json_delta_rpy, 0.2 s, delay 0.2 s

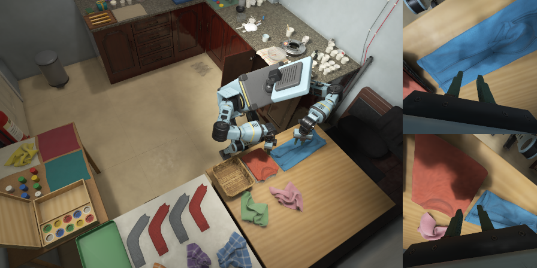R 459 -143 879, 19 14 -97, -71 70 -4, 34. L 497 72 882, 9 1 -100, 59 81 6, 32. Base. Camera 1034 -976 2361, -50 27 -83, 44 90 3

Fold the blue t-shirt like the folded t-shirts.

{"right": {"position": {"x": -4.3, "y": 6.8, "z": 1.0}, "rotation": {"roll": 1.3, "pitch": -0.9, "yaw": -7.0}}, "left": {"position": {"x": 13.3, "y": -13.5, "z": 0.1}, "rotation": {"roll": -1.1, "pitch": -1.1, "yaw": 6.9}, "grip": 0.33}}
